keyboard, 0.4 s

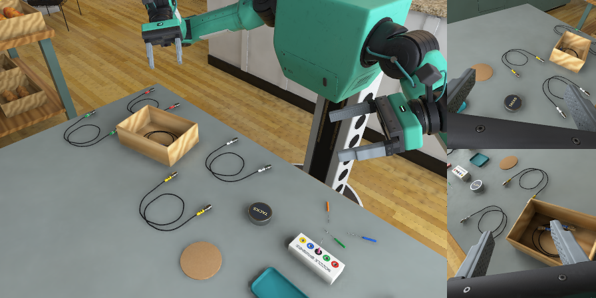R -168 410 871, 14 55 -82, -99 13 -8, 70. L 214 371 480, -92 37 12, 13 1 99, 110. Camera 640, 0 65 76, 100 1 0

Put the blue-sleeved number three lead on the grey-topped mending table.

R> d4 f38 s36 i12 e9 j2 x19
